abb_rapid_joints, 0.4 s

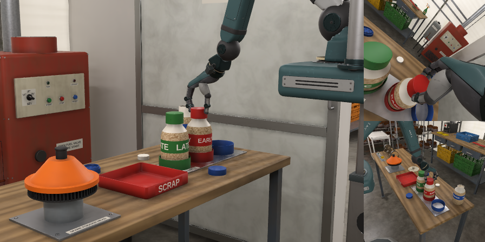R joints 2 37 126 -20 0, 548 -1 182, 1 0 -100, 100 -3 1, 48, tips 15 10 124, 23 73 125, 4 73 124. Torso joints 801. Camera -489 1267 430, 65 -74 -17, -75 -66 0
MoveAbsJ [1.9,36.7,125.9,-20.2,0.1], vmax, fine, tool0;
g_MoveTo 48.4;
Set_thumb [15.2,9.7,124.0];
Set_index [23.2,72.9,124.8];
Set_middle [4.0,73.3,124.2];
Set_torso [801.2];

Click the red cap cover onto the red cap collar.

MoveAbsJ [1.8,35.7,126.3,-19.0,0.0], vmax, fine, tool0;
g_MoveTo 33.9;
Set_thumb [20.1,63.3,105.7];
Set_index [20.1,41.4,113.2];
Set_middle [4.8,55.0,118.9];
Set_torso [799.8];
